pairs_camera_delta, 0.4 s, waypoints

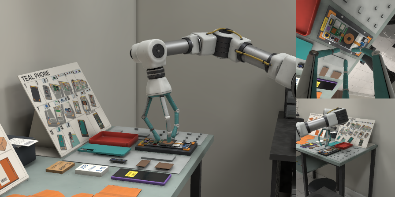R 62 129 1540, 17 98 14, 93 -11 -34, 46, tips 0 -29 200, 26 15 199, -26 15 199. Base. Camera 476, 0 -98 -19

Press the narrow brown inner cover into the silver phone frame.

position x=-40 y=+27 z=-86 rotation rx=+1.9 ry=-1.2 rz=+6.4 grip=-14 thumb thumb_x=+0 thumb_y=+8 thumb_z=-2 index index_x=-9 index_y=-5 index_z=-2 middle middle_x=+9 middle_y=-5 middle_z=-2 | base forward=+0 left=+0 turn_left=+0.0
